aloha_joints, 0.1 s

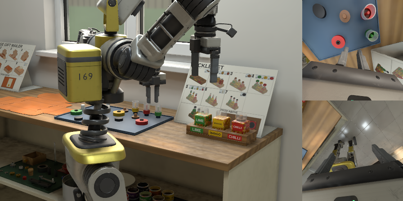R joints -18 130 48 131 -47 81 -119, 279 -197 1180, 0 0 -100, 0 -100 0, 110. L joints 94 85 -107 108 -94 78 -64, 362 426 958, 1 0 -100, 100 5 1, 26. Torso joints 477. Base. Camera -405 -1454 1427, 37 90 -23, 93 -37 1
[1.645, 1.490, -1.861, 1.882, -1.633, 1.357, -1.118, 0.24, -0.318, 2.270, 0.835, 2.287, -0.815, 1.414, -2.079, 1.00, 0.477, 0.000, 0.000, 0.000]

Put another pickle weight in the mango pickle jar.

[1.607, 1.625, -1.860, 1.849, -1.646, 1.326, -1.245, 0.24, -0.318, 2.271, 0.835, 2.287, -0.816, 1.414, -2.079, 1.00, 0.477, 0.000, 0.000, 0.000]
